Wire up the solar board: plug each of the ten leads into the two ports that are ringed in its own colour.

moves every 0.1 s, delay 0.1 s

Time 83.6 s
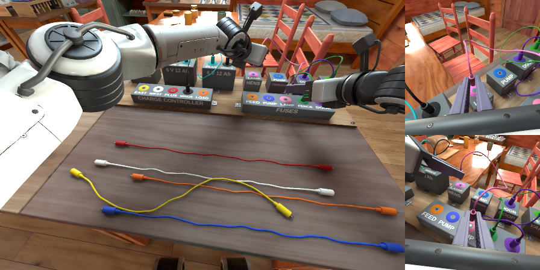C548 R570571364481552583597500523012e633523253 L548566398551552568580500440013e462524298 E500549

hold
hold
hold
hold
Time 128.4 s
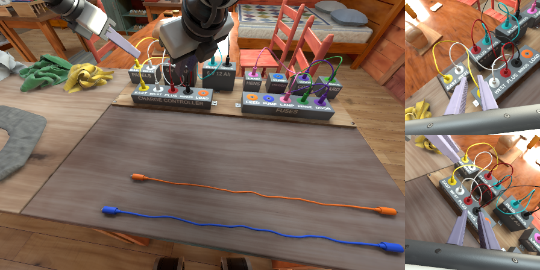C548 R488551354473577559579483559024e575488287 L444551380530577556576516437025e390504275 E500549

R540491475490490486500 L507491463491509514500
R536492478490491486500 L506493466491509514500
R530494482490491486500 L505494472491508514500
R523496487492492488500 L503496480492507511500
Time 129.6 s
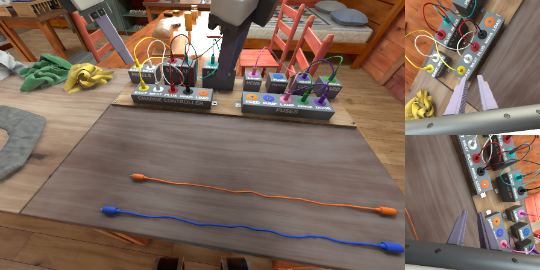C548 R512545339493594534555476580024e584486282 L448545358509594532554522419025e400492274 E500549

R501500499 L501499499 B473501464
L502498498 B466501455
R501499499 B469501459
B480501474
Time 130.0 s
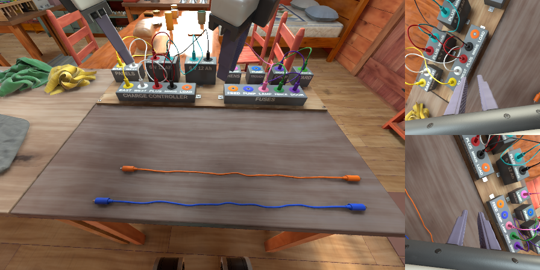C548 R512545339493594534556476579024e583486286 L448545358509594532554522419025e398492275 E500549

hold
L498502502500500500500
R499501501 L499501501
hold
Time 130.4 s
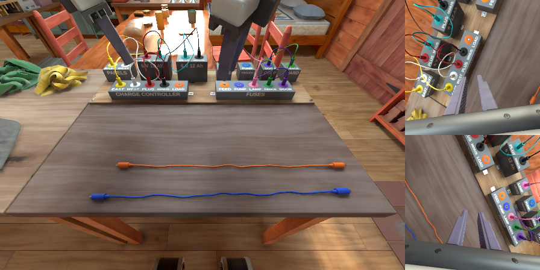C548 R512545339493594534555475579024e585486282 L448545358509594532554523419025e400492274 E500549

hold
hold
R504502498499499498500 L501502497499501502500
R509503495497497496500 L501503493498502504500
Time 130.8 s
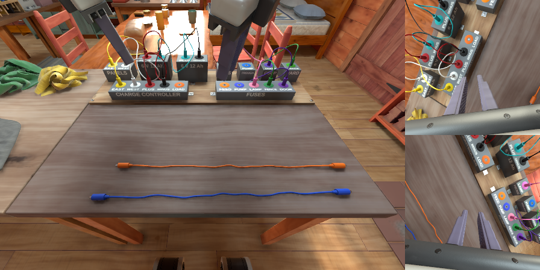C548 R513545339493594534555475580024e584486282 L448545357509594532553523419025e400492274 E500549

R517506491495496494500 L503506486496504507500
R524509488494494491500 L504509479494506509500
R533512483493493489500 L505512472493507511500
R539514479492493489500 L506514467493507512500
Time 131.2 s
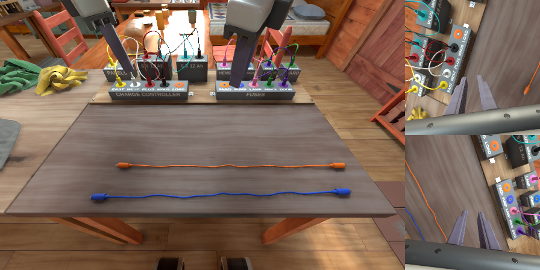C548 R521548334502596527546476585024e586487282 L450548350500597525545522413025e402490275 E500549

R543516477492492489500 L507516464493507512500
R544517477492492488500e519503492 L507516463492507512500e511492500
R544516477492493488500e517503491 L507516463492507512500e513491501
R543515477492493488500e518505491 L507516463492507511500e514493502
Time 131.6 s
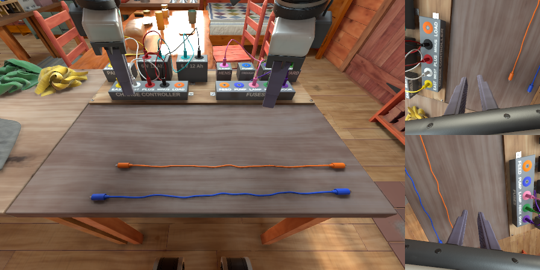C548 R540556325516597517531479593024e595489279 L453555334484598515531520407025e406487275 E500549

R544516477491492488500e518507492 L507517463492507511500e515494503
R544516477491492488500e518507491 L507517463492507512500
R544516477492493488500 L507517463493507512500
R543517478492493488500 L506518464493507511500
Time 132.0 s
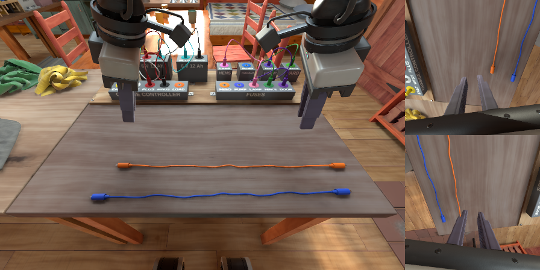C548 R560562315532594508517486598024e603492275 L456563318468594507517513402025e413484276 E500549

R541520480492493488500 L503521467492507511500
R538523482492493489500 L501525473492506511500
R529524488493494490500 L497525483493505510500
R519524494495495492500e499507506 L494523493495505508500
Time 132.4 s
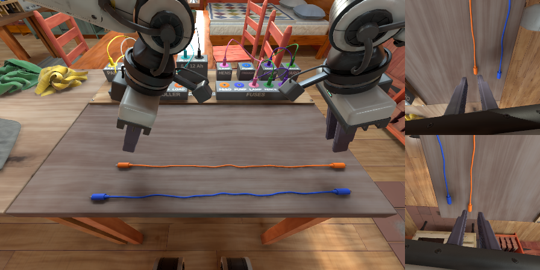C548 R577572307547588502504496600024e611497272 L457573305452588501506504400025e422485281 E500549

R510519498497496495500 L494517498497503505500
R505511499498498498500 L496510500
R502505500
L500501500
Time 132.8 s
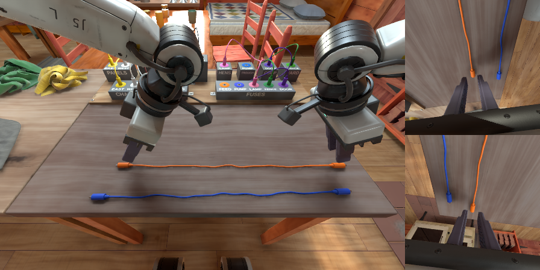C548 R582579305553585500499500600024e611500274 L455579304447585499502500400025e427488285 E500549

R500500500
hold
R500501500 L499501500
R503505500 L496505500499501500500
R507511500 L493511500e498502501
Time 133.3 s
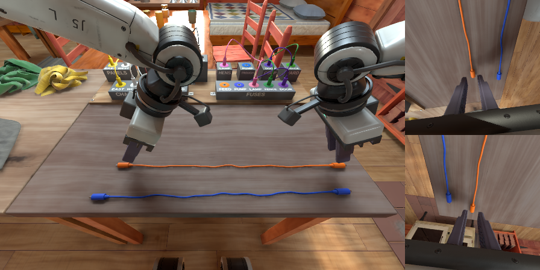C548 R582579306553585500499500600024e611500274 L455579304447585499502500400025e426488285 E500549

R511519500501499499500 L489518500500501500500
R514523499 L485523500500502500500
R513522499500499500500 L485522499
R511518500 L489517500
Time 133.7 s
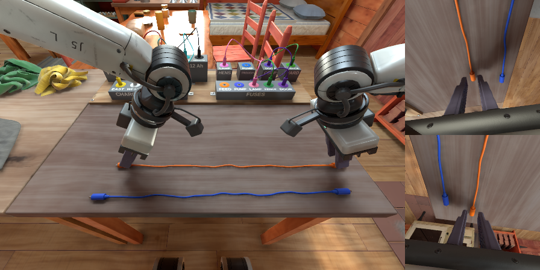C548 R587586306553585501499499600024e614504274 L450586303447585500500499400025e424491286 E500549

R508512500 L493512500
R504507500 L496508500
R502503500 L497503500
hold
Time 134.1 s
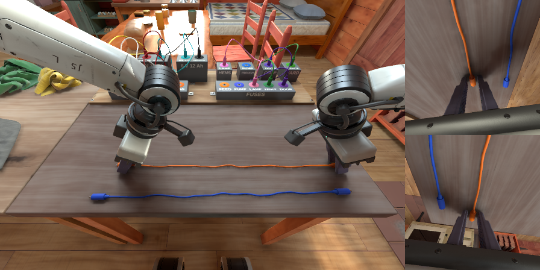C548 R590592306553585501498500600024e617508273 L447592303447585500499499400024e422493287 E500549

hold
R501502500500500500475 L499501500500500501476
hold
hold
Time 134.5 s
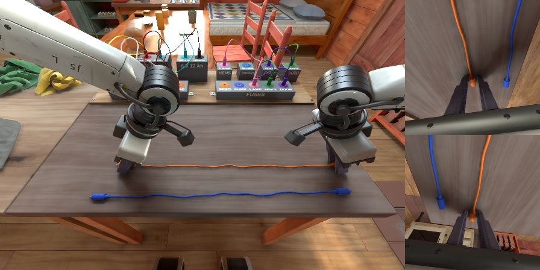C548 R590592306553585501498500600024e617508273 L447592303447585500499500400025e422493287 E500549

hold
hold
hold
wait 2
R501497501 L499497499
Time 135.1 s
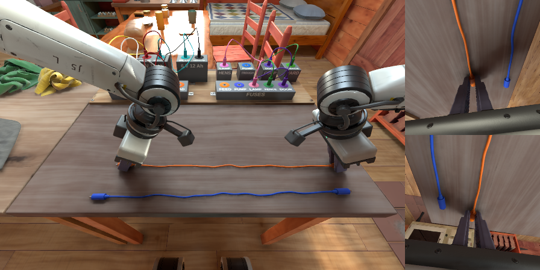C548 R590592305553585501498500600012e617508273 L447592304447585500499500400013e422493287 E500549

R500492501 L500492499
R498481500501501501500e500490494 L502483500501499499500
R497472500502502502500e502487489 L503475500502498497500
R495462500503504506500e508489481 L504467500504496494500
